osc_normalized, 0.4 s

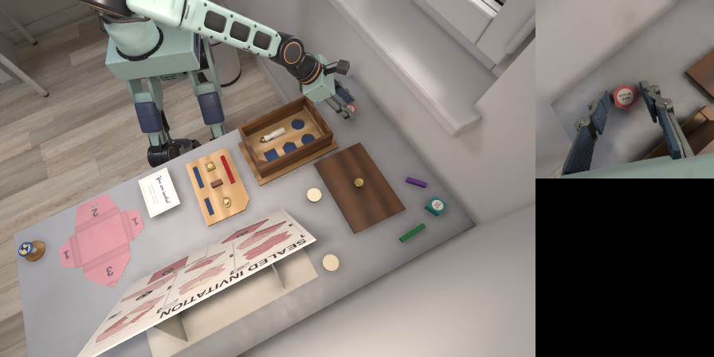R 313 594 35, 7 62 -79, 99 -10 1, 52. Base. Camera 810 380 748, -39 -5 -92, 10 99 -9

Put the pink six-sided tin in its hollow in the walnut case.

[0.000, 0.000, 0.000, 0.000, 0.000, 0.000, 0.58, 0.000, 0.000, 0.000]
